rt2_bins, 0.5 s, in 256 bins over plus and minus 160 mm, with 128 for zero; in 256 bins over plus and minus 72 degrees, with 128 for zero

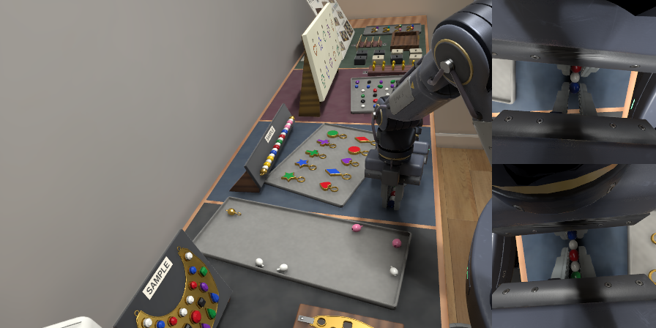R 350 -46 856, -2 56 -83, 100 4 0, 15. L 348 -7 854, 0 1 -100, -100 -5 0, 15. Base. Camera 205 719 1440, 49 -69 -53, -85 -50 -14

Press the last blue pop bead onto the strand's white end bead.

0 128 129 128 128 128 128 255 128 128 129 128 128 128 255 128 128 128
